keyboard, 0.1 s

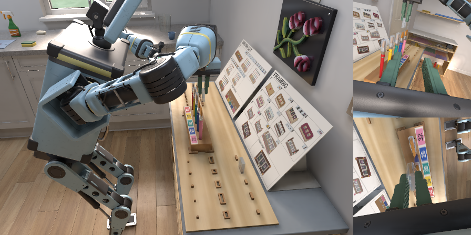R 89 454 869, 0 100 0, -100 0 -7, 12. L -63 493 1183, 33 -4 -94, -94 0 -33, 36. Base. Camera 1559, -1 55 83, 100 2 0

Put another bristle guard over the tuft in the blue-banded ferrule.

R> a3 f2 w6 x12
